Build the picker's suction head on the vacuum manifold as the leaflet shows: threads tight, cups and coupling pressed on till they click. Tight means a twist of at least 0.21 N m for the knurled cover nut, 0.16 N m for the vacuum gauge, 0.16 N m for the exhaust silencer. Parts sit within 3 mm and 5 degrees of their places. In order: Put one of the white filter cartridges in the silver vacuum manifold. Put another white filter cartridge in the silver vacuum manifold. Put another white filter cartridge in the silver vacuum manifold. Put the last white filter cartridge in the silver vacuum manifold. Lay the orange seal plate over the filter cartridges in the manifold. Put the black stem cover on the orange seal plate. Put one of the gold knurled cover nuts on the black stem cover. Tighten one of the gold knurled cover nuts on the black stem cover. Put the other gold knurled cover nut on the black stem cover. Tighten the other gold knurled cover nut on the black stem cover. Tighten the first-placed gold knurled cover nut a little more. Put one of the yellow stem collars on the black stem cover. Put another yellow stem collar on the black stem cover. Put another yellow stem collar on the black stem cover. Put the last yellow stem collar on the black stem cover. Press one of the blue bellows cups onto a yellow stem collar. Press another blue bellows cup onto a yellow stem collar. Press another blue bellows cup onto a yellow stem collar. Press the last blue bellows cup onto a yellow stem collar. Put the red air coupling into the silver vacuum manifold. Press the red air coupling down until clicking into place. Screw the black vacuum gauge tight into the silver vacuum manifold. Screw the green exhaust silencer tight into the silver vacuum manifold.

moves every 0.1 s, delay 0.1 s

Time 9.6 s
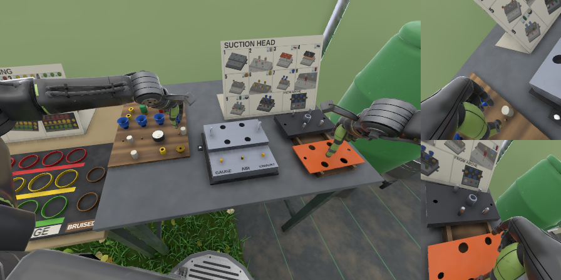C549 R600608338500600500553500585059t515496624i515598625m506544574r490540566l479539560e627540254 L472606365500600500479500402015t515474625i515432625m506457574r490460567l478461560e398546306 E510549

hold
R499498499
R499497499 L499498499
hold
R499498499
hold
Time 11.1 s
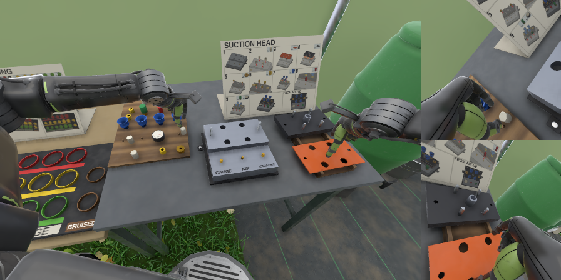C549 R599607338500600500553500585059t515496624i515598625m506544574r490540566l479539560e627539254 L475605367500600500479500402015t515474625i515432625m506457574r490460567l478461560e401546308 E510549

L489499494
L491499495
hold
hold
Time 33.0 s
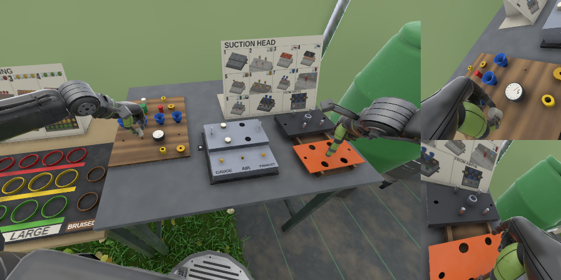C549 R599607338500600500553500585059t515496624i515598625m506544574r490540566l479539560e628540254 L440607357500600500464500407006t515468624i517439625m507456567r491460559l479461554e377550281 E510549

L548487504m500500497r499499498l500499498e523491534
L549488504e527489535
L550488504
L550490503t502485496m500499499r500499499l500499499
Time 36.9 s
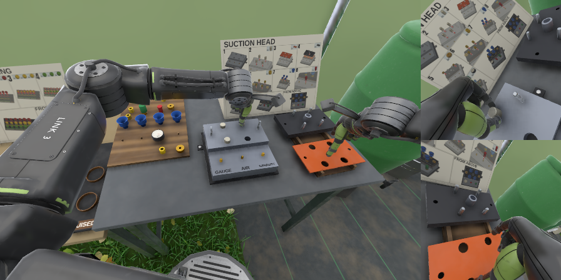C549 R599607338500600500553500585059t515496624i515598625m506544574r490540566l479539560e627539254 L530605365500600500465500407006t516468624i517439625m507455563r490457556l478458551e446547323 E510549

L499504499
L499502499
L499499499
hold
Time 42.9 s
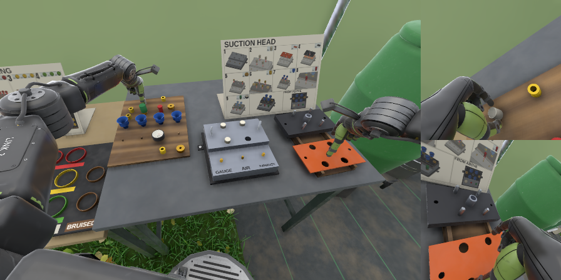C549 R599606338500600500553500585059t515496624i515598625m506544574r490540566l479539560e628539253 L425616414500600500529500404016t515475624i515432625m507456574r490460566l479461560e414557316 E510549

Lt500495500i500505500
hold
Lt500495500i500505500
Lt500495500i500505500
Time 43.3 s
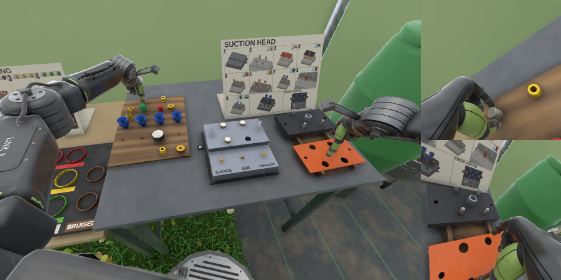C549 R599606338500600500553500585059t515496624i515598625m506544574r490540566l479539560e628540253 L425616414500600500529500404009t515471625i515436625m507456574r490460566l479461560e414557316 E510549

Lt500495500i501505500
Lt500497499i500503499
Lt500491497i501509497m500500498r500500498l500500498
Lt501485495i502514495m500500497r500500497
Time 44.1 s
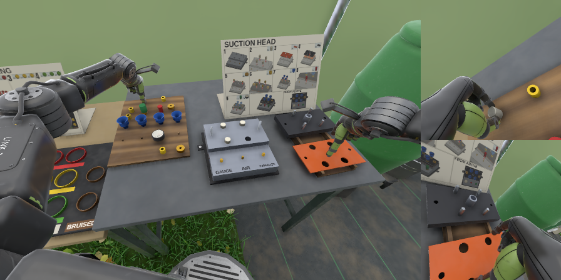C549 R599606338500600500553500585059t515496624i515598625m506544574r490540566l479539560e628539253 L426614413500600500529500404006t515468624i516439625m507456570r490460562l479461556e413556315 E510549

L529481481m500500497r500500497l500500498e490486496
L536483477m500500497r500500497l500500498e493486496
L540485474e496487497
L542486473m500500497r500499498l500499498
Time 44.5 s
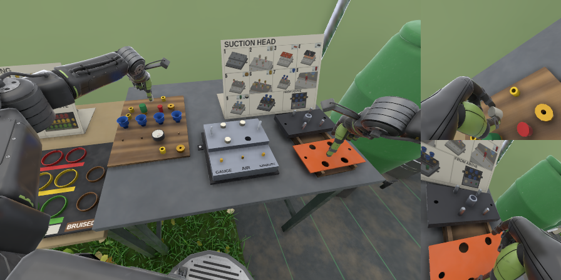C549 R599606338500600500553500585059t515496624i515598625m506544574r490540566l479539560e628539253 L439606405500600501529501404006t515468624i516439626m507456566r491460559l479460553e409550314 E510549

L543487473
L543489473
L542490473m500499498r499499499l500499499
L543491473e515492507
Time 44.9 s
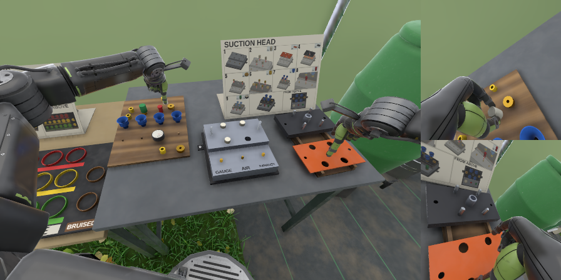C549 R599607338500600500553500585059t515496624i515598625m506544574r490540566l479539560e628540254 L457601394499600501529501404006t515468624i516439626m507456564r491459557l479459552e410547314 E510549

L543491474e518492508
L543492473r500498499e519494508
L542492473e521493508
L542493473e525495509
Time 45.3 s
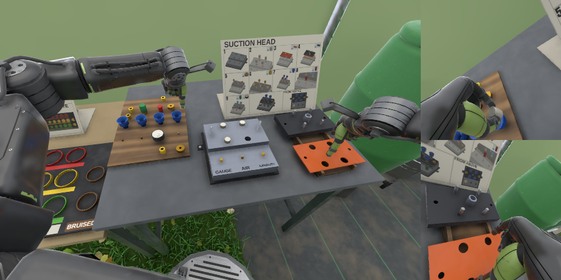C549 R599606338500600500553500585059t515496624i515598625m506544574r490540566l479539560e627540254 L476598382500600501529501404006t515468624i516439626m507455562r490457556l478458551e416544317 E510549

L542494473e528496509
L543495473e529496508
L543495473e531496507
L543495473e533496506
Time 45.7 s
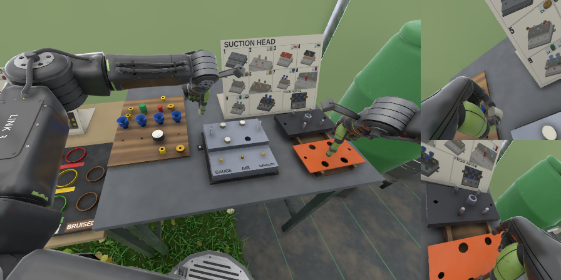C549 R599607338500600500553500585059t515496624i515598625m506544574r490540566l479539560e627539254 L495596370500600500529500404006t515468624i516439626m507455562r490457556l478458551e427542320 E510549

L542496473e536498505
L542497473e536498503
L542499473
L541500474
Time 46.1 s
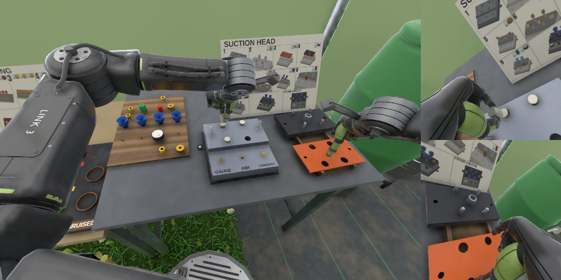C549 R599606338500600500553500585059t515496624i515598625m506544574r490540566l479539560e627539254 L514595359499600500529500404006t515468624i516439626m507455562r490457556l478458551e443540322 E510549

L540503474
L533506479
L524509484e527503496
L513512490t503484495e515506498
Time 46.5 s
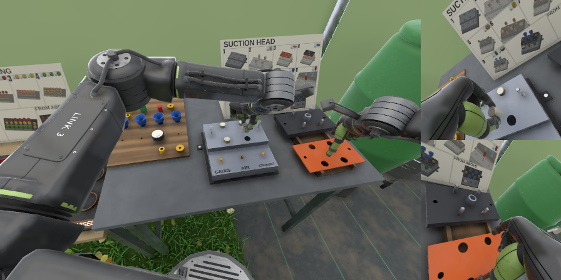C549 R599606338499600500553500585059t515496624i515598625m506544574r490540566l479539560e627539254 L530597349499600500529500404006t515468624i516439626m507455562r490457556l478458551e459542322 E510549

L504512496e506509500
L500507499e502505500
L499502499e501502500
Le500501500
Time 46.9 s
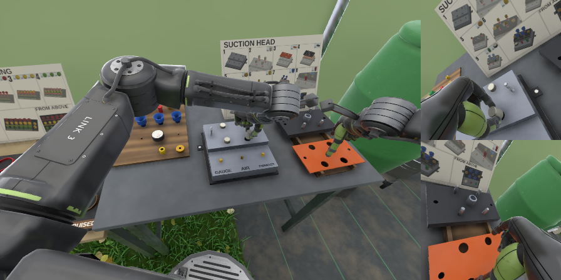C549 R599607338500600500553500585059t515496624i515598625m506544574r490540566l479539560e627539254 L533602347499600500529500404006t516468624i516439626m507455562r490457556l478458551e463544321 E510549

hold
hold
hold
L498499500
L497499500
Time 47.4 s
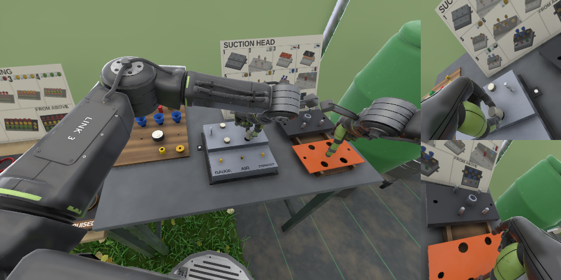C549 R599607338500600500553500585059t515496624i515598625m506544574r490540566l479539560e627540254 L533602347500600500529500404006t516468624i516439626m507455562r490457556l478458551e463545321 E510549

hold
hold
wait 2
L500500498
L500502498
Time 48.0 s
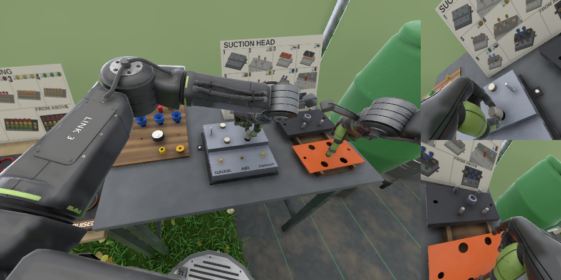C549 R599607338500600500553500585059t515496624i515598625m506544574r490540566l479539560e627540254 L533602347500600500529500404006t516468624i516439626m507455562r490457556l478458551e463545321 E510549

L499504498
L499504499
L499504499
L499504499
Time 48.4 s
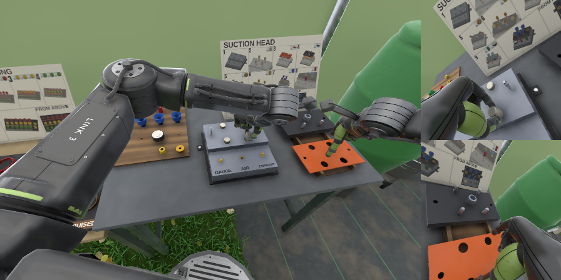C549 R599607338500600500553500585059t515496624i515598625m506544574r490540566l479539560e627540254 L533604347499600500529500404006t516468624i516439626m507455562r490457556l478458551e463546321 E510549

L499505499
L499499499
hold
hold
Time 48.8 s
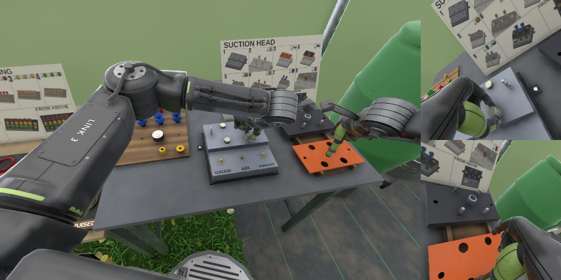C549 R599607338500600500553500585059t515496624i515598625m506544574r490540566l479539560e627540254 L533605347499600500529500404006t516468624i516438626m507455562r490457556l478458551e463547321 E510549

hold
hold
hold
hold
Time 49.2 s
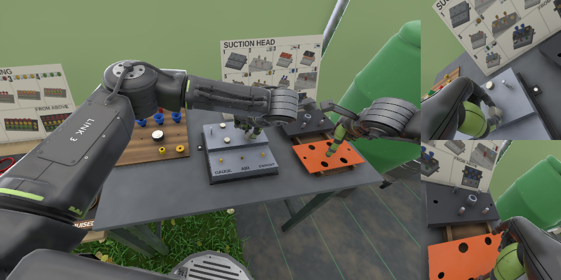C549 R599607338500600500553500585059t515496624i515598625m506544574r490540566l479539560e627540254 L533604347499600500529500404006t516468624i516438626m507455562r490457556l478458551e463546321 E510549

hold
L500500498
L500501498
L500503499
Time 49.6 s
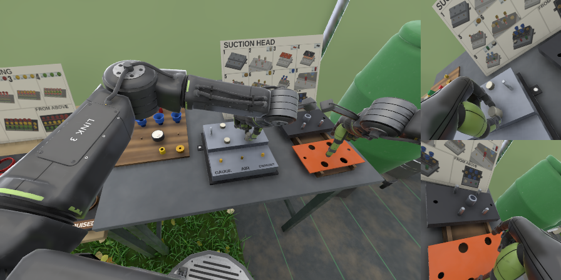C549 R599607338500600500553500585059t515496624i515598625m506544574r490540566l479539560e627540254 L533605347499600500529500404006t516467624i516438626m507455562r490457556l478458551e463546321 E510549

L500504499
L499504498
L499503498
L499503499
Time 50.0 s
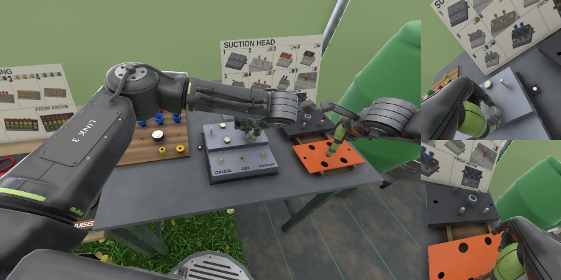C549 R599607338500600500553500585059t515496624i515598625m506544574r490540566l479539560e627540254 L533606347499600500529500404006t516467624i516438626m507455562r490457556l478458551e464547321 E510549

L500502499
L499499499
hold
hold
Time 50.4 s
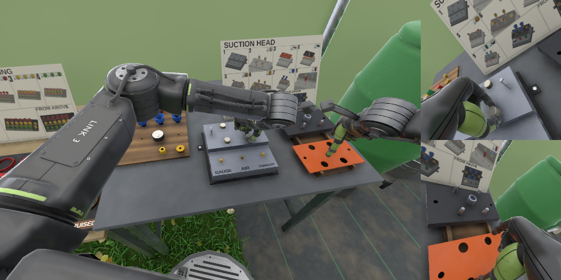C549 R599607338500600500553500585059t515496624i515598625m506544574r490540566l479539560e627540254 L533607347499600500529501404006t516467624i516438626m507455562r490457556l478458551e464548322 E510549

hold
hold
hold
L500499498t501491498i501510497
Lt500498500i500502500
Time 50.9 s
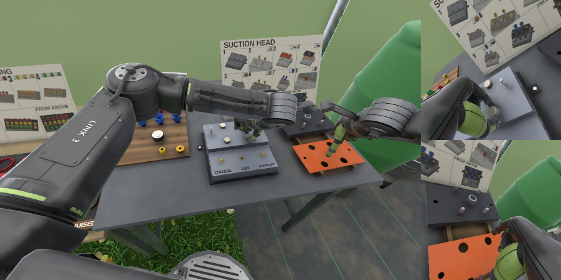C549 R599607338500600500553500585059t515496624i515598625m506544574r490540566l479539560e627540254 L533607347499600500529500404006t516467624i516438626m507455562r490457556l478458551e464548321 E510549

Lt500502500i500498500
L499499499t500504500i500497500
Lt500505499i500495499m500500502r500501501l500501501
Lt500504500m500501506r500501502l501503503
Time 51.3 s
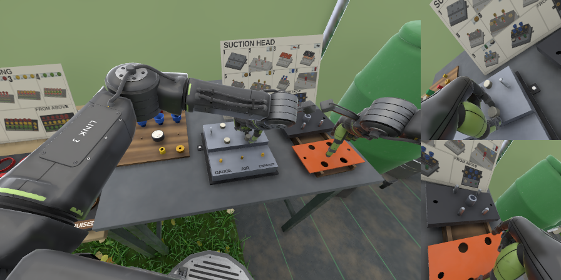C549 R599607338500600500553500585059t515496624i515598625m506544574r490540566l479539560e627540254 L533606347500600500529500404010t516470624i516435626m507455562r490457556l478458551e464548321 E510549

Lr500502506l500502505
Li499500500m499500506r500501504
L498495499m499500506r500503504l500500502
L496485499m500500502r500502503l501500502
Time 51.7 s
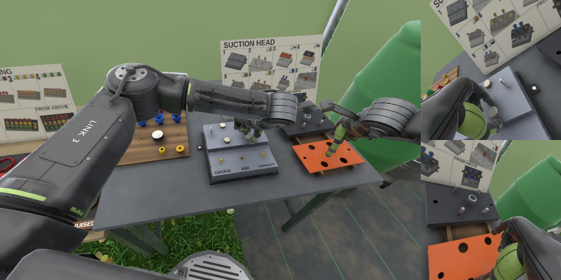C549 R599607338500600500553500585059t515496624i515598625m506544574r490540566l479539560e627540254 L533606347500600500529500404015t515474624i515432625m506456570r490459561l478461556e464548321 E510549

L488477497t500506500i500495500m500500502r500501503
L472477493m500500502
L457481490500501500500r500500502l500500502
L450486488500502500500r500500502e450491502
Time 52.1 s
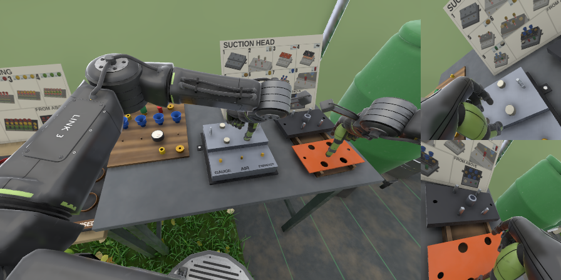C549 R599607338499600500553500585059t515496624i515598625m506544574r490540566l479539560e627540254 L525598345500600500529500404022t515479625i515427625m506456573r490461564l479461557e457544322 E510549

L447491487500503500500m500500501r500499501l500500502e448491498
L446494487499503500500r500499501e447494494
R502500498 L446496487499502500500e447497490
R507503496500501500500 L446496487500502500500
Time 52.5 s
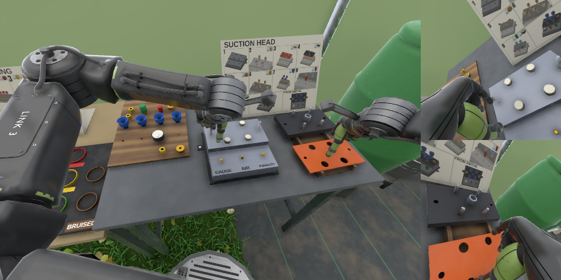C549 R599607338500600500553500585059t515496624i515598625m506544574r490540566l479539560e627540254 L502594340500600500525500403023t515480624i515427625m506456574r490460566l479461560e434540322 E510549

R509505495500502500500 L446498486499503501500
R505503497 L447499487499503501500
L447501487500503500500
L446502487500503500500e443505463
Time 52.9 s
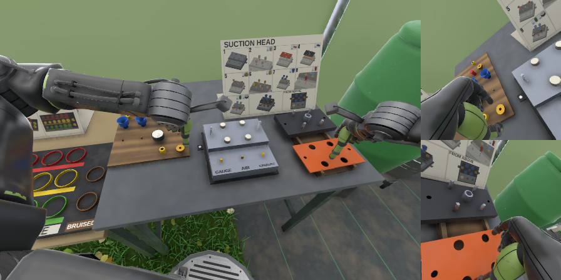C549 R602609337499600500555500584059t515496624i515598625m506544574r490540566l479539560e628541252 L479593335500600501521500402023t515480624i515427625m506456574r490460566l479461560e410541314 E510549

L446503487499502501500e448505458
L447503487500502500500
L452506488500502500500
L460509490
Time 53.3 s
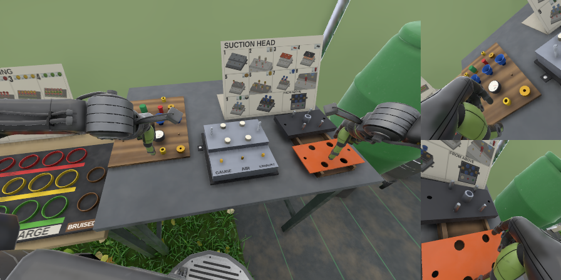C549 R602609337499600500555500584059t515496624i515598625m506544574r490540566l479539560e628541252 L456596329500600501517501401023t515480624i515427625m506456574r490460566l479461560e386545295 E510549

L473509494
L488505498
hold
hold
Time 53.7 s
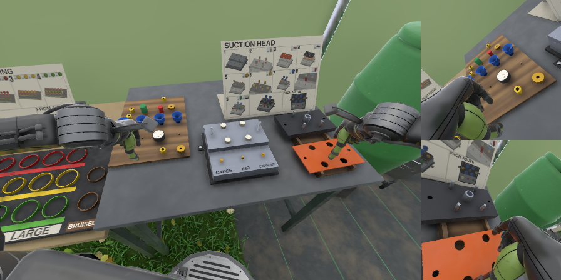C549 R602609337500600500555500584059t515496624i515598625m506544574r490540566l479539560e629541253 L446599328500600500516500401023t515480624i515427625m506456574r490460566l479461560e377549280 E510549

hold
hold
R500509498
R500519498
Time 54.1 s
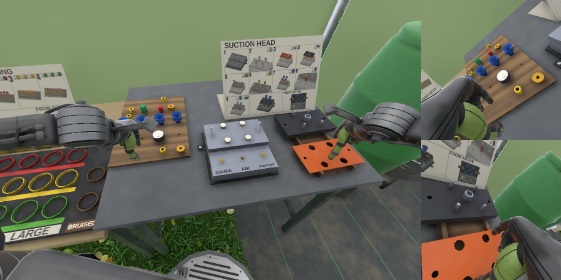C549 R602610337500600500555500584059t515496624i515598625m506544574r490540566l479539560e628541253 L446599328500600500517500401023t515480624i515427625m506456574r490460566l479461560e376549280 E510549

R500520499
R500516500
R500513499
R500509499
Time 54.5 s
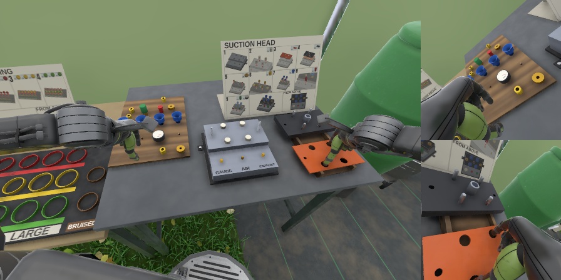C549 R602618337500600500555500584059t515496624i515598625m506544574r490540566l479539560e628544254 L446599328500600500517500401023t515480624i515427625m506456574r490460566l479461560e376549280 E510549

hold
R500500499
L499499499
Rt500512500i500488500
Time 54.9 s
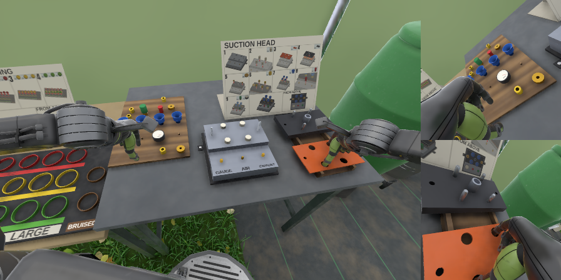C549 R602620337500600500555500584059t515496624i515598625m506544574r490540566l479539560e628545255 L446599328500600500517500401023t515480624i515427625m506456574r490460566l479461560e376549280 E510549

Rt500505501i500494501m500500499r500500499l500500499
Rt500502500i500497500m500499500l501500500
Rt500503500i500496500
Rt500512500i500488500m500500498r500500498l500500498
Rt501520500i501481500m500500497r500500497l500500497
R499494499t501521499i501480499m500500497
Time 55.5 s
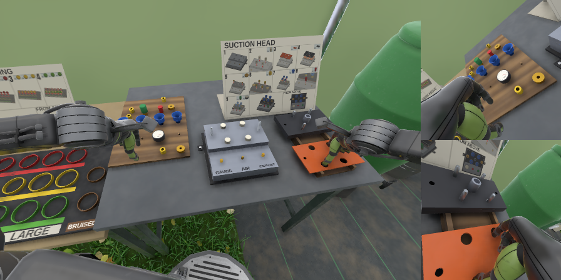C549 R602620337500600500555500584048t515503625i515589626m506543573r490540565l479539558e628545255 L446599328500600500517500401023t515480624i515427625m506456574r490460566l479461560e376549280 E510549

R498485499t501521499i501480499m500500497r500500497l501501497
R491476501i501480499m500500497r500500497
R480470503t500520499m500500497r500500497l501501498
R469468505m500500497r500500497l500500498
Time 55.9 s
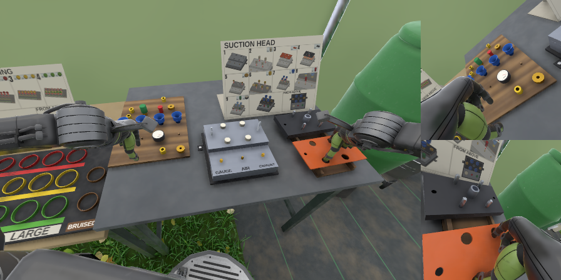C549 R599613337500600500555500584046t516505625i515588626m506543569r491540561l479540555e628543255 L446599328500600500517500401023t515480624i515427625m506456574r490460566l479461560e376549280 E510549

R460471507e485482524
R455475508500501500500m500500497r500501498l500500498e480482530
R453479508e476483532
R452481508500501500500m500500497r499501498l500501498e473486533
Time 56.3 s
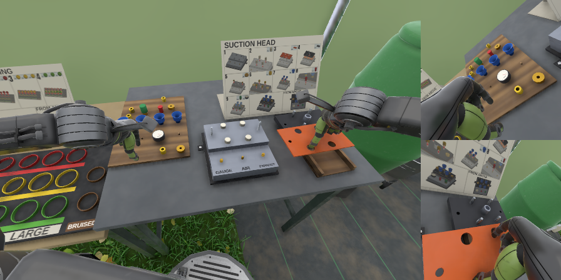C549 R582602341500600501556500583046t515505625i515588626m506543566r491540558l479540553e622536264 L446599328500600500517500401023t515480624i515427625m506456574r490460566l479461560e376549280 E510549

R452483509e470488533
R451486509
R451488509500501500500m500502499r500502499l500501499
R450490509
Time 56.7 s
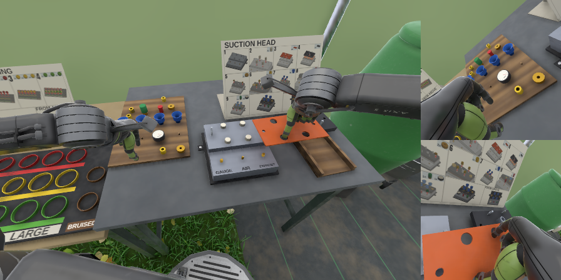C549 R560595346500600501556500583046t515505625i515588626m506543563r490541556l478541551e609530278 L446599328500600500517500401023t515480624i515427625m506456574r490460566l479461560e377549280 E510549

R450492509500501500500
R450494509
R450497509
R455501508500501501500
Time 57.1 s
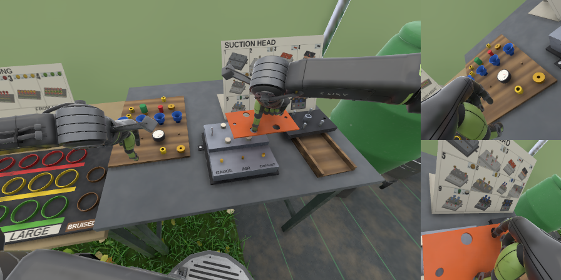C549 R538592350500600500558500582047t515505625i515588626m506545563r490543556l478542550e592528291 L446599328500600500517500401023t515480624i515427625m506456574r490460566l479461560e377549280 E510549

R464505507
R476509504
R488511502
R497510500
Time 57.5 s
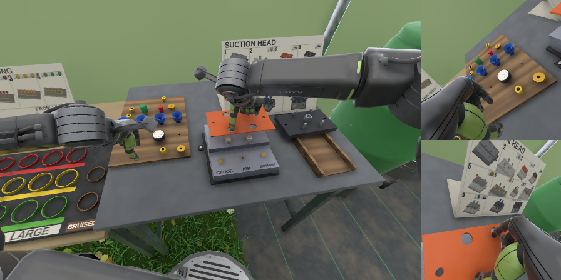C549 R524595353500600500558500581047t515505625i515588626m506545563r490543556l478542550e578530297 L447599328500600500517500401023t515480624i515427625m506456574r490460566l479461560e377549280 E510549

R500504499
hold
hold
hold
hold
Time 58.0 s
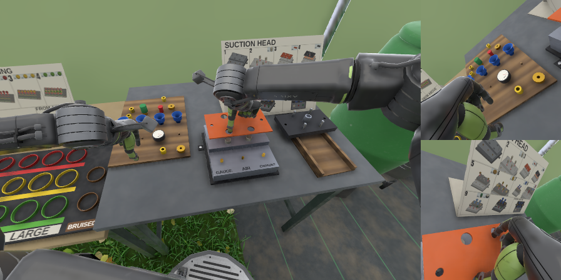C549 R523598353499600500558500581047t515505625i515588626m506545563r490543556l478542550e576532298 L447599328500600500517500401023t515480624i515427625m506456574r490460566l479461560e377549280 E510549

R502499499
hold
R502498499
hold
hold
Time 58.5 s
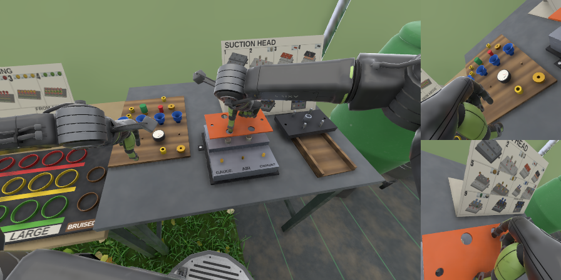C549 R524598354499600500558500581047t515505625i515588626m506545563r490543556l478542550e576532298 L447599328500600500517500401023t515480624i515427625m506456574r490460566l479461560e377549280 E510549

hold
R501502500
R500505502
hold
R501500500
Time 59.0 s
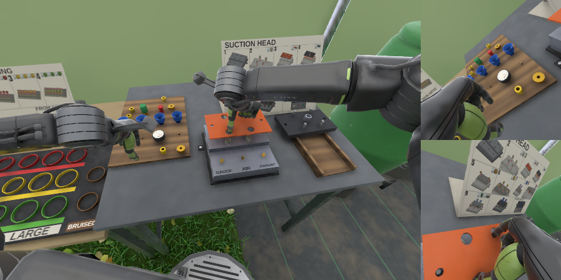C549 R524599354499600500558500581047t515505625i515588626m506545563r490543556l478542550e576533298 L447599328500600500517500401023t515480624i515427625m506456574r490460566l479461560e377549280 E510549

hold
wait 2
R501501499
R501503499
R501504499
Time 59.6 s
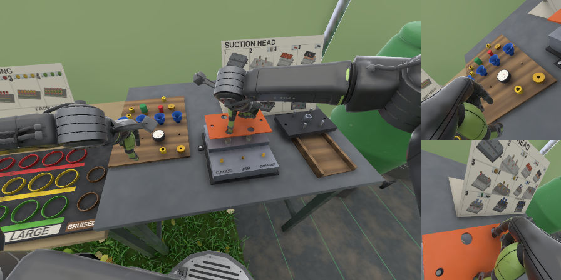C549 R524599355499600500558500581047t515505625i515588626m506545563r490543556l478542550e576533299 L447599328500600500517500401023t515480624i515427625m506456574r490460566l479461560e377549280 E510549

R501504499
R500504499
R500503499
R501503499
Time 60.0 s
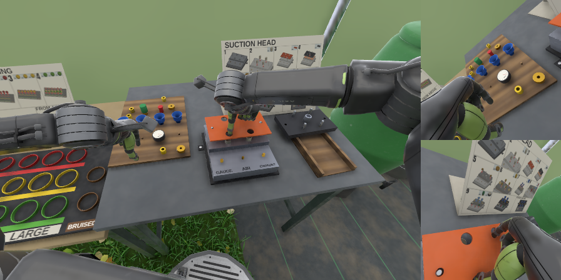C549 R524602354499600500558500581047t515505625i515588626m506545563r490543556l478542550e576534299 L447599328500600500517500401023t515480624i515427625m506456574r490460566l479461560e377549280 E510549

R501503499
R501503498
R501504498
R501504499
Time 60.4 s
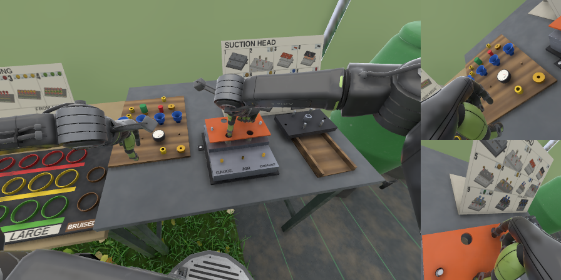C549 R524604354499600500558500581047t515505625i515588626m506545563r490543556l478542550e576535299 L447599328500600500517500401023t515480624i515427625m506456574r490460566l479461560e377549280 E510549

R501504499
R500503499
R500503499
hold
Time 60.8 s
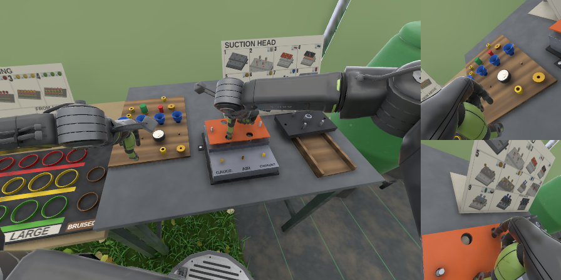C549 R524606355499600501558500581047t515505625i515588626m506545563r490543556l478542550e576536299 L447599328500600500517500401023t515480624i515427625m506456574r490460566l479461560e377549280 E510549

R501499499
hold
R501499499
hold
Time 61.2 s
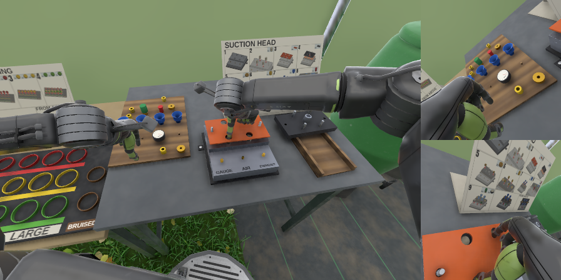C549 R524606355499600500558500581047t515504625i515588626m506545563r490543556l478542550e576536299 L447599328500600500517500401023t515480624i515427625m506456574r490460566l479461560e377549280 E510549

hold
hold
Rt501510500i501490500
Rt501500500i499500500
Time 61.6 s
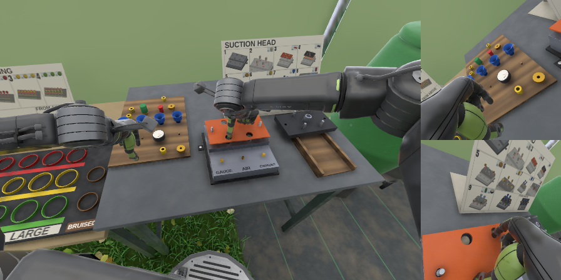C549 R524606355500600500558500581047t515504625i515588626m506545563r490543556l478542550e576536299 L447599328500600500517500401023t515480624i515427625m506456574r490460566l479461560e377549280 E510549

Rt500498500i500502500
Rt500496500i500504500
hold
Rt500498500
